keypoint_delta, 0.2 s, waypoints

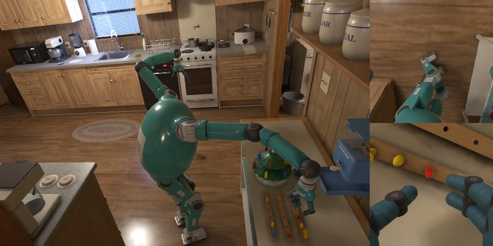R 406 917 678, 0 100 1, -31 -1 95, 31, tips 0 -24 145, 12 24 146, -12 24 147. L -124 730 1826, 0 100 0, 99 0 -14, 126, tips 0 75 145, 12 -74 147, -12 -74 147. Base. Camera 1000, -6 53 85, 99 12 0

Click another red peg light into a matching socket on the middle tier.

R499510497501499503503500494t500500500i500500500m500500500 L500500500500501501500500501
